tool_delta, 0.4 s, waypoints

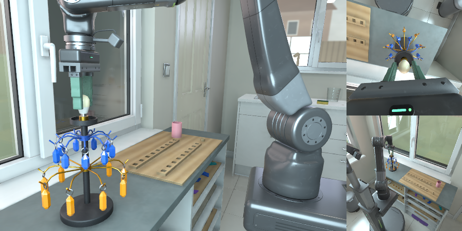R -214 89 571, 0 100 0, -9 0 -100, 41. Base. Camera 381, 1 19 98, 100 -3 0

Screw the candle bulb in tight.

R500499500500499495486 B500500500
